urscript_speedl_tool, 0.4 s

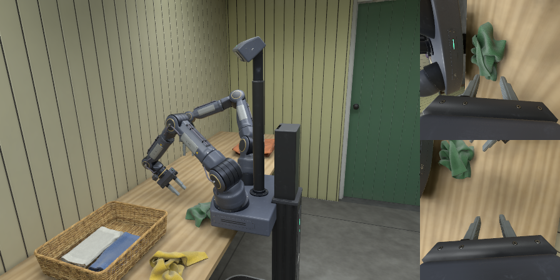R -159 581 1737, -7 94 -32, -98 -1 19, 42. L -192 692 1466, 68 72 -15, -69 70 20, 46. Base. Camera 1612, -1 28 96, 100 5 0

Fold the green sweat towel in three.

speedl(in_tool([-0.016, -0.041, -0.004, 0.03, 0.05, -0.07]), a=5) # right
rq_move(158) # right
speedl(in_tool([-0.012, 0.005, 0.071, 0.11, -0.32, -0.34]), a=5) # left
rq_move(149) # left
set_base([0.000, 0.000, 0.000])
